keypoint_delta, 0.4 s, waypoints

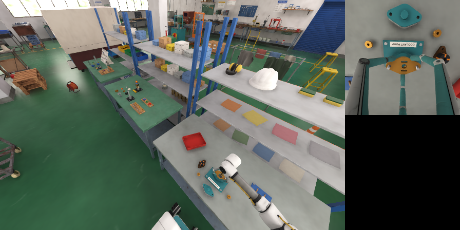R 389 1039 317, 0 100 0, -23 0 97, 56, tips 0 -29 198, 26 17 199, -37 23 200. Base. Camera 1987, 0 71 71, 100 0 0

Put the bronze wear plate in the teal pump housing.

R501511500496499515503499485t499510498i476496494m535484491
